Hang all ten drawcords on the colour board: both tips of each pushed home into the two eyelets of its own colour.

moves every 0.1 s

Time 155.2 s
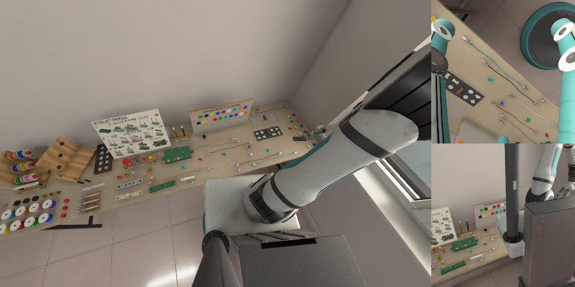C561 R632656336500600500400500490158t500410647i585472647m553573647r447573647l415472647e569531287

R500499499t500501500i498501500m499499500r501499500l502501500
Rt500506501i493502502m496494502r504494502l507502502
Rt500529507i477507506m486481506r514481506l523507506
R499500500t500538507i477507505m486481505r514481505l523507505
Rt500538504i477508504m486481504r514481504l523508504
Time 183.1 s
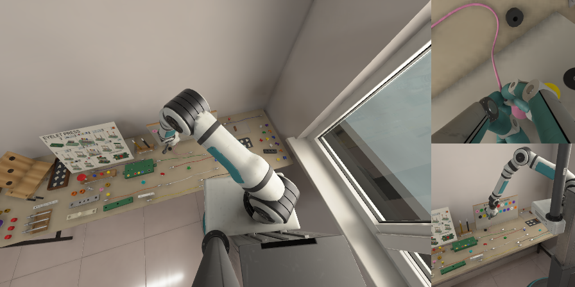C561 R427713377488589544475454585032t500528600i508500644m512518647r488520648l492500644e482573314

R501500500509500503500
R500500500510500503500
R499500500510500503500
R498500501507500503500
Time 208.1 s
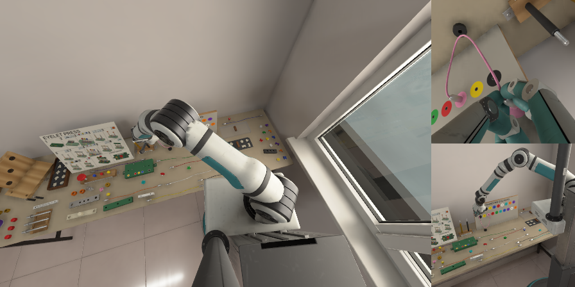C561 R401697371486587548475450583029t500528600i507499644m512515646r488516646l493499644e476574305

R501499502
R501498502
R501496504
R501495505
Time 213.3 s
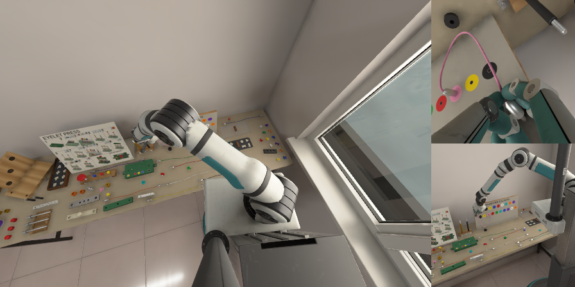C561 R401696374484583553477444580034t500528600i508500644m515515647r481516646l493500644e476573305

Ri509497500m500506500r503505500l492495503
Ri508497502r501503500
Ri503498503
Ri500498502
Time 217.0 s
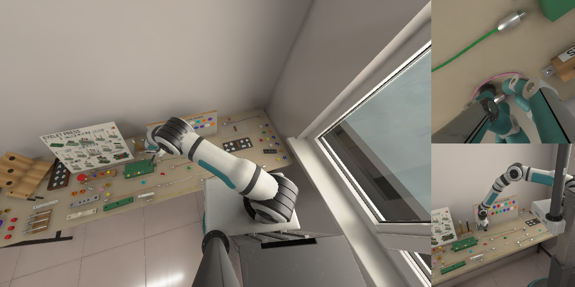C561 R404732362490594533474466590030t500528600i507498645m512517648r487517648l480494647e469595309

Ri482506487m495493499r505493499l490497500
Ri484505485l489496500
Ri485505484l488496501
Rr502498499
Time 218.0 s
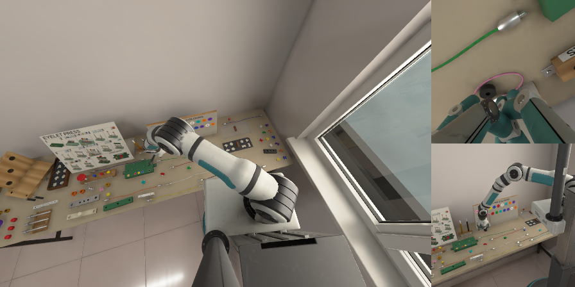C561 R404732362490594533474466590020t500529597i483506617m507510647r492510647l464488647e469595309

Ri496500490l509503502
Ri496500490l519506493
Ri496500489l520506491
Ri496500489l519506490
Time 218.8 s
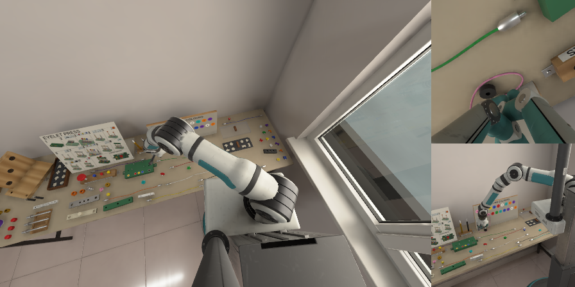C561 R404732362490594533474466590021t500530594i483507612m507510647r492510647l501500630e469595309

Ri496500489l513504485
Ri496500488l513504484
Rl513504484
Ri496499489l513503484
R501500501i496499489l513503484
R500504508499500500500i496499489l513503484
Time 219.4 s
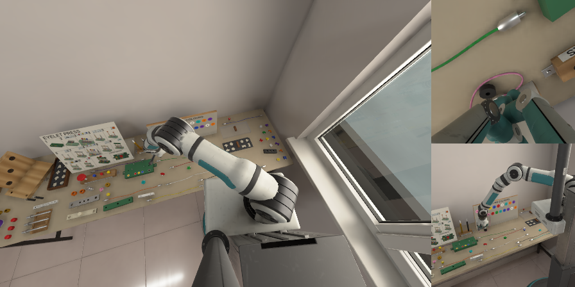C561 R404732362490594533474466590021t500530592i483508609m507510647r492510647l503502628e469596309

R499509515i496499489
R499514519498500499500
R499515519498500499500
R499517513498500499500
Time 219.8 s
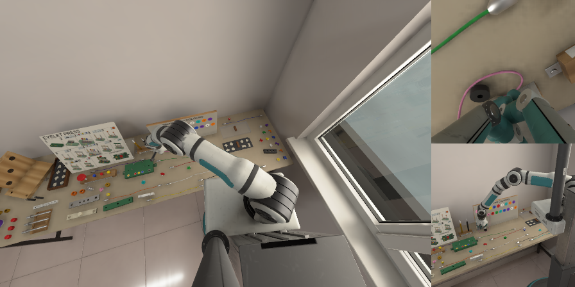C561 R403738370492595530473469591021t500531591i483508609m507510647r492510647l503502628e470605313

R500517506
R501513500499500500500l513503484
R501508496499500500500i496499489
R502503492498500500500i496499489l513503484
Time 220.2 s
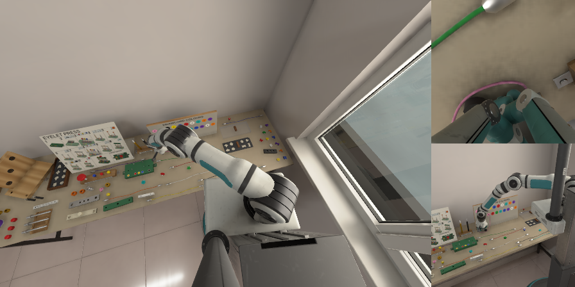C561 R402744371492596528473471592021t500531592i483508608m507510647r492510647l504503628e470613314

R503501489
R503501487498500499500i496499489m500499499r501498499
R503501487497500499500m501498499r502497499
R503501487497500499500m501497499r502496498
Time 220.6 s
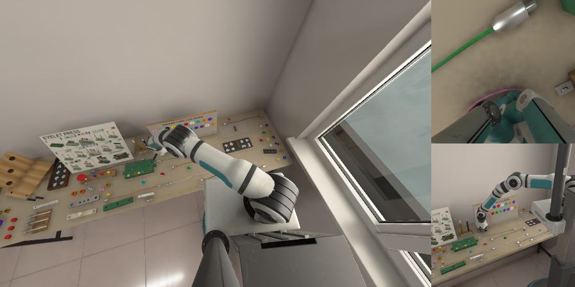C561 R403744367493597525473474593022t500531590i483508608m507510647r493511647l504503628e469611313

R504501487497500499500r502495498
R504500486497500499500m499499499r501494497
R504500486497501499500m498500500
R504500487497500499500r500500499
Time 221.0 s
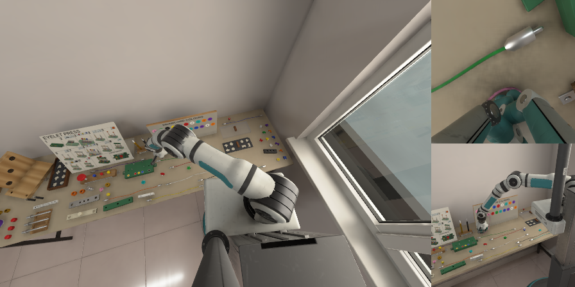C561 R404744362494597522473478594018t500531591i483508608m507510646r493506645l504503628e469609312

R504500487496500499500m498500501r500503502
R504500487496500499500i496498489r500504502l513503484
R504500487496500499500m501497500
R505501487496500499500m502494499
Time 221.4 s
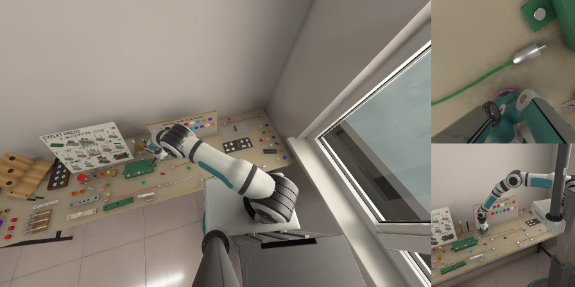C561 R404744357495598517473483595021t500531590i483508608m505512648r492508646l505503628e469607311

R505501488497500499500m504492497
R504500487496500498500m504490495
R504498487496500498500m504493495
R503496489496500499500m500500499r500501500l513503483
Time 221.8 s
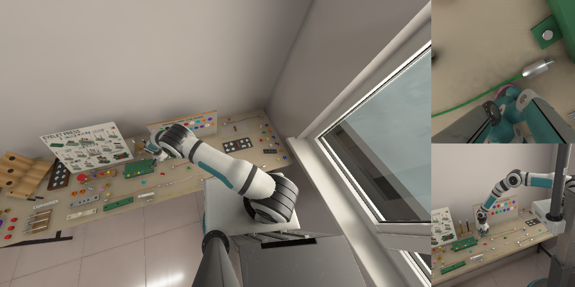C561 R406744352497599512472488595020t500531591i483508608m511504644r493509647l505503628e468606311

R503494490496500499500m497504501r499501500
R503494490497500499500m496505503
R503495489498500499500i497499489m497504502
R504495488498500500500
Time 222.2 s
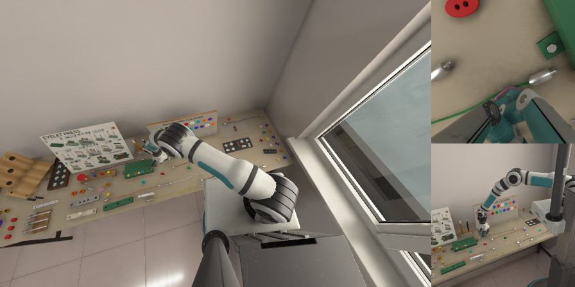C561 R407742347499600507472493596021t500531590i483508607m508509646r493511647l505502627e468603310

R504495488r500499500
R504496488499500500500
R504496489
R504496489499500499500
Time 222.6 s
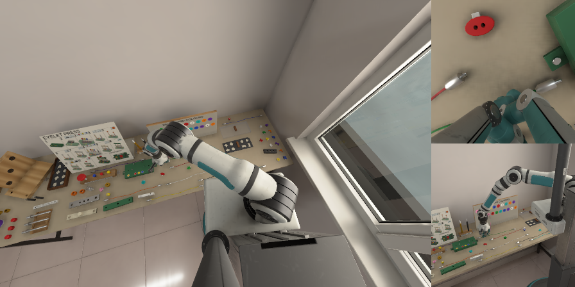C561 R408741343498600505472494596021t500531590i483508607m507509647r492510647l505503627e468600308

R504496489
R504497489499500500500
R503496490i497498489
R502497493499500500500l513503483
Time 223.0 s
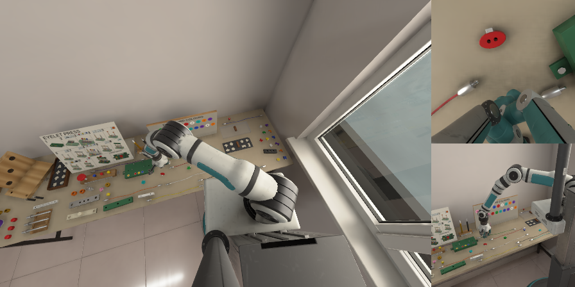C561 R410739338499600504472496596021t500531590i483508607m507509647r492510647l506503627e468597307

Ri497498489
hold
hold
hold
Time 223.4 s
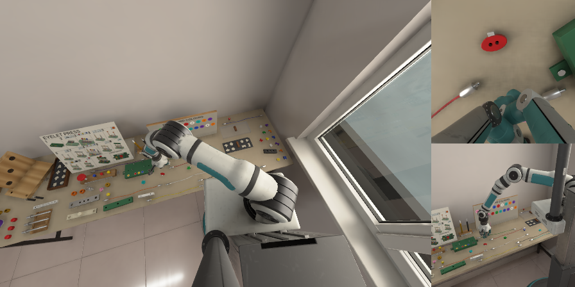C561 R409739338499600503472496596021t500531590i483508607m507509647r492510647l506503627e468597307

hold
hold
hold
hold
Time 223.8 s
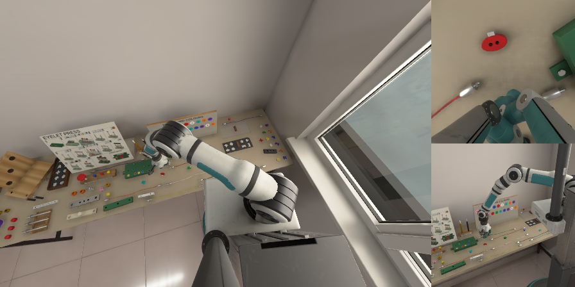C561 R410739338499600503472496596021t500531590i483508606m507509647r492510647l506503627e468597307

Ri497499489
Ri497499488
hold
Ri496498488
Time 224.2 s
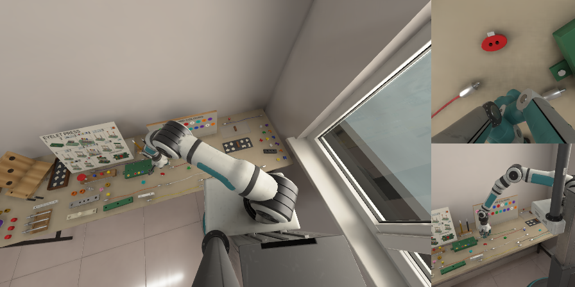C561 R410739338499600503472496596021t500531589i483508607m507509647r492510647l506503627e468597307

hold
hold
hold
hold
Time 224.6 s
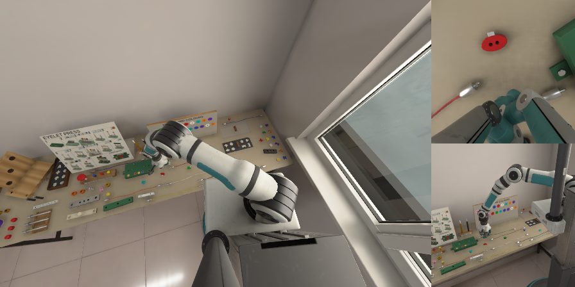C561 R409739338499600503472496596021t500531590i483508606m507509647r492510647l506503627e468597307

hold
R501497500
R499489505
R495480512502500500500
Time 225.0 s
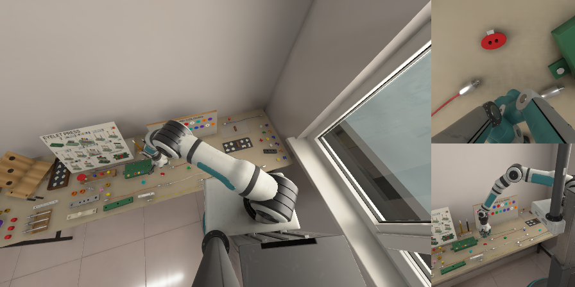C561 R409738339499600503472496596021t500531589i483508607m507509647r492510647l506502627e468596307

R491479524506501502500
R487484535511503503500
R487495542515504504500
R488504543518504504500
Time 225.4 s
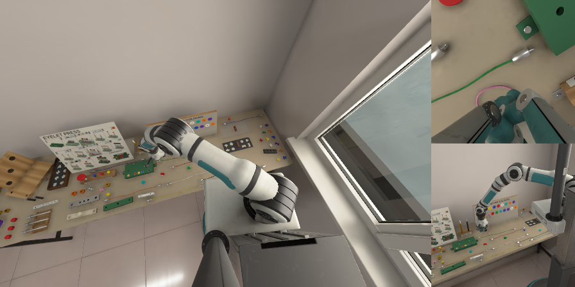C561 R403732353496598518476481595021t500531590i483508607m507509647r492510647l506502627e469596309

R489507538517503504500
R490507532514503504500
R494505524511502503500
R496503516508501502500
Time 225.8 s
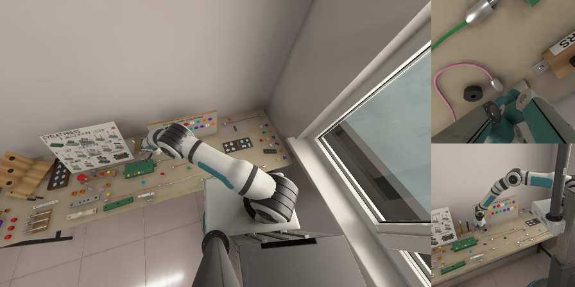C561 R399735369492592538481461590021t500531589i483508606m507509647r492510647l506502627e468605310

R498501508505501501500
hold
hold
hold
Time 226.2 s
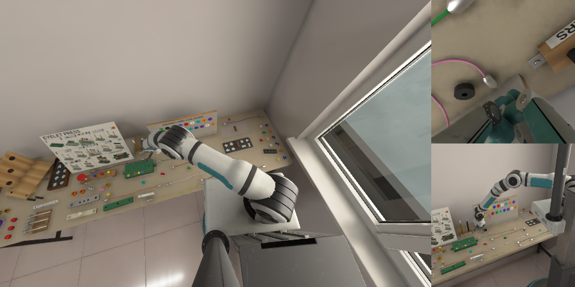C561 R398735371492591542482457589021t500531590i483508606m507509647r492510647l506502627e468607310

Rm502504500r498503500
hold
hold
hold
hold
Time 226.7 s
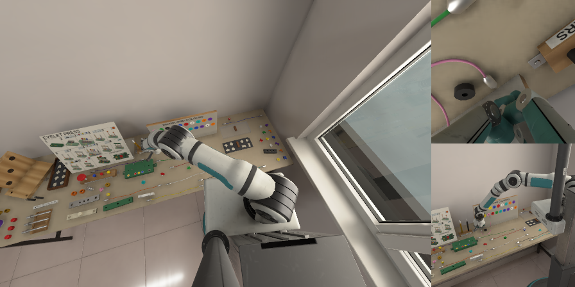C561 R398735371492591542482457589026t500531589i483508606m509513647r490513647l506502627e468607310

R501498499
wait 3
R506501499498504500500
R510504500497509500500
R511509501497510499500
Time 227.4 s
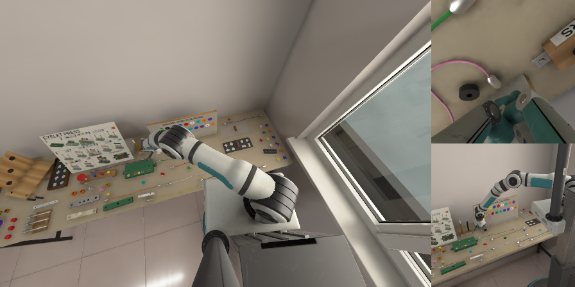C561 R400736371495592540488460591026t500531590i483508606m509513647r490513647l506502627e468608310

R509512500497509499500
R506513499498506500500
R503512498
R502507495498500500500
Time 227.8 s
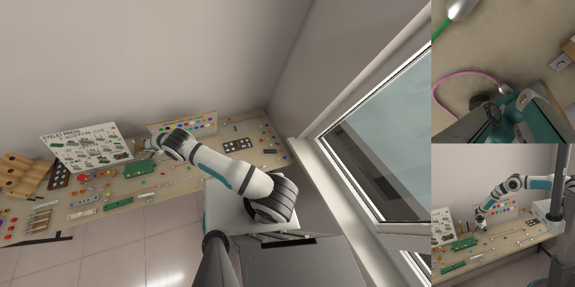C561 R402742371499593537496463593026t500531589i483508606m509513647r490513647l506502627e468614311

R502501491496500500500
R503498488494500500500m499499499r502500499
R502498487494500500500m497498499r503500499
R502498488494500500500r505500498
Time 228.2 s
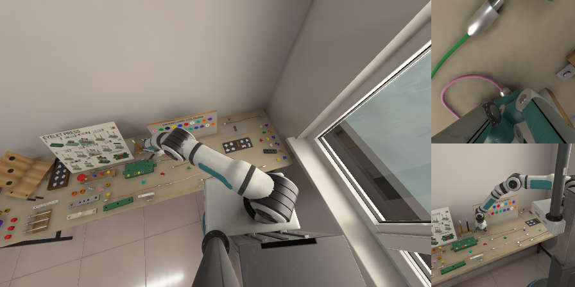C561 R403743367499595530496470595028t500531590i483508606m511514647r489513647l506502627e468612311

R503498487494500500500m495497498r506500498
R503498487494500500500m494497498r507499498
R502498488494500500500m492496497r507498498
R502499488494500500500
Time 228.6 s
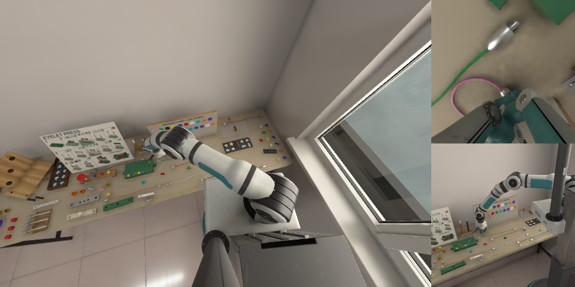C561 R403742361499598522496478597028t500531589i483508606m511513647r490514647l506502627e468610311

R502497489495500500500
R502488493497500500500m498502499r501498499
R501477498498500500500m498505500r502496498
R496468503495500500500m501505501r499497499
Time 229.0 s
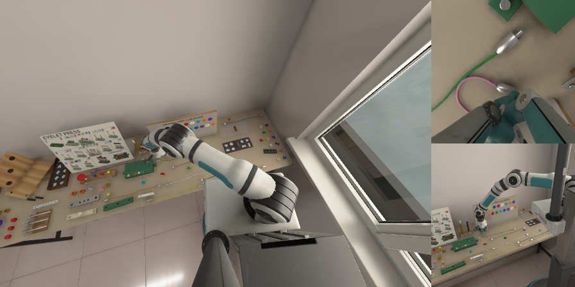C561 R404738358499599517496483598025t500531590i483508606m508513646r492513646l506502627e469605311

R492464506492500500500m502501501r499500500
R490469507490500500500
R490477505490500499500
R495488503494500499500m500499500
